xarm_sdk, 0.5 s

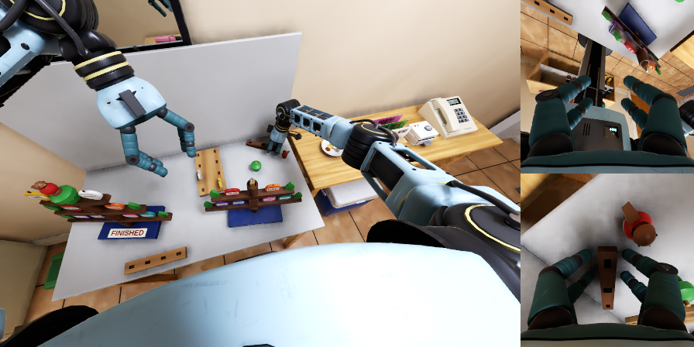R 596 -199 19, 8 16 -98, -89 46 0, 40, tips 18 -28 131, 19 28 131, -19 28 131, -19 -28 131. L 343 98 390, -37 -20 -91, 48 -88 0, 43, tips 19 29 131, 19 -30 131, -19 -30 131, -19 29 131. Base. Head -14 60. Camera 119 -16 659, 48 -12 -87, -24 -97 0
right.set_servo_cartesian([596.2, -198.5, 18.9, 179.9, 10.2, -117.5])
right.set_gripper_position(304)
right.move_thumb(18.5, -28.4, 131.2)
right.move_index(18.6, 27.7, 130.8)
right.move_middle(-18.6, 28.0, 131.2)
right.move_ring(-18.6, -27.8, 131.1)
left.set_servo_cartesian([342.8, 97.7, 389.9, -179.9, 25.1, 28.9])
left.set_gripper_position(325)
left.move_thumb(18.6, 29.3, 131.0)
left.move_index(18.6, -29.6, 131.2)
left.move_middle(-18.6, -29.7, 131.0)
left.move_ring(-18.6, 29.1, 130.7)
base.move(0.0, 0.0, 0.0)
head.move(-13.9, 60.1)

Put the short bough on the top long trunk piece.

right.set_servo_cartesian([596.3, -198.5, 19.1, 179.9, 10.2, -117.5])
right.set_gripper_position(178)
right.move_thumb(18.5, -19.7, 130.2)
right.move_index(18.6, 19.9, 130.6)
right.move_middle(-18.6, 19.1, 131.0)
right.move_ring(-18.6, -19.4, 130.9)
left.set_gripper_position(326)
left.move_index(18.6, -29.7, 131.1)
left.move_middle(-18.6, -29.2, 131.4)
left.move_ring(-18.6, 28.8, 130.7)
